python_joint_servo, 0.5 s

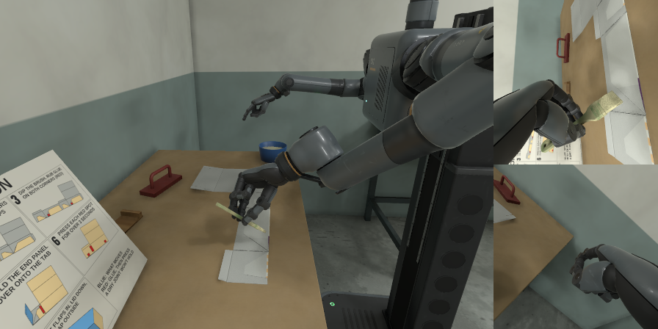R joints -20 63 19 110 70 -49 -5, 503 -512 132, 18 2 -98, 97 14 18, 0, tips 35 77 94, 30 110 121, 6 40 65, -13 37 59. L joints 31 101 -79 141 -15 -47 55, 449 290 100, 43 50 -76, -75 66 1, 7, tips 17 -34 123, 24 -58 125, 6 -58 124, -14 -43 56. Torso joints 657. Base. Camera 358 841 440, 13 -92 -37, -99 -14 -1
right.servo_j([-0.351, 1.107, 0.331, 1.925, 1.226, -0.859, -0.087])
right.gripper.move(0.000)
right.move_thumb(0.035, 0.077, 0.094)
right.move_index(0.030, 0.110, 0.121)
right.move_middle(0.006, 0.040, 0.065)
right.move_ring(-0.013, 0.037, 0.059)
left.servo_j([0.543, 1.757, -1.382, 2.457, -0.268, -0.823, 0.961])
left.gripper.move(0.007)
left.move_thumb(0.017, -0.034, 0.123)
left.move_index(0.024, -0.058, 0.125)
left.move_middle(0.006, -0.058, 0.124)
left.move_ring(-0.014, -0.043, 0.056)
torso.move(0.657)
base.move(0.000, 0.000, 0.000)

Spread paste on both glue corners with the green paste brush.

right.servo_j([-0.355, 1.107, 0.336, 1.928, 1.228, -0.860, -0.088])
right.move_thumb(0.036, 0.077, 0.095)
right.move_ring(-0.013, 0.037, 0.060)
left.servo_j([0.557, 1.617, -1.456, 2.352, -0.341, -0.863, 0.983])
left.gripper.move(0.000)
left.move_thumb(0.020, -0.053, 0.117)
left.move_index(0.023, -0.046, 0.121)
left.move_middle(0.006, -0.050, 0.120)
